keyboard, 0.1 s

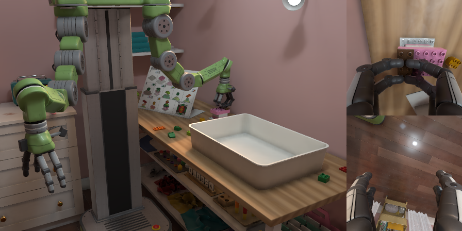R -389 469 874, 0 100 0, 75 0 -66, 126, tips 18 -74 147, 18 74 147, -18 74 147, -18 -74 147. L 296 556 1892, 1 100 0, -87 1 -50, 2, tips 18 10 129, 18 -8 129, -18 -8 129, -18 8 129. Base. Camera 627, 0 30 95, 100 1 0

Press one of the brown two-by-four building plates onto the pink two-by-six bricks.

L> f3 z3 index 0 -1 0
